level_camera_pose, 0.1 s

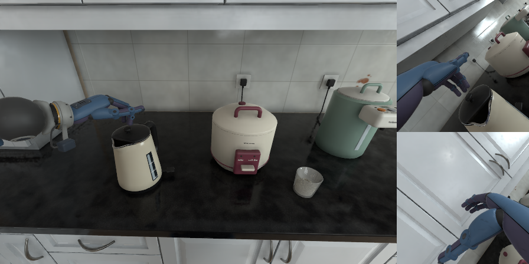R 154 -172 430, -62 -10 78, 78 -7 62, 116, tips 15 -26 139, 23 109 142, 6 110 142, -11 110 137. L -218 275 480, 37 79 49, -48 61 -63, 0, tips 75 -103 97, 22 -58 137, 5 -59 145, -12 -57 139. Camera 513, 0 52 85, 100 0 0
R538457358438490578578493562116t500500500i500500500m500500500r500500500 L446569370537579549452561437000t500500500i500500500m500500500r500500500

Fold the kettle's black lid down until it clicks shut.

R539463359437499577577485563104t500509502i500490500m500490500r500490500 L452561368534582545451557434029t503502501i513404481m500394480r489401480
